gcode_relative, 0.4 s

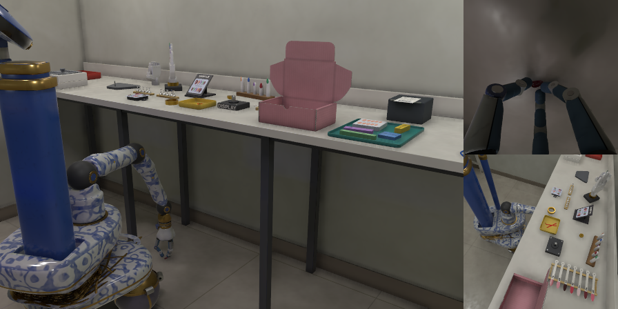R 500 -131 25, -1 -2 -100, 33 -94 1, 11, tips 0 -25 148, 7 4 147, -7 3 147. Base. Camera -1297 -922 1153, 92 24 -30, 24 -97 -1

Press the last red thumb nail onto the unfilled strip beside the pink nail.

G91 G1 X3.2 Y0.7 Z0.0 A0.1 B0.1 C14.5 S11.4
M100 (thumb) 0.0 -3.0 0.1
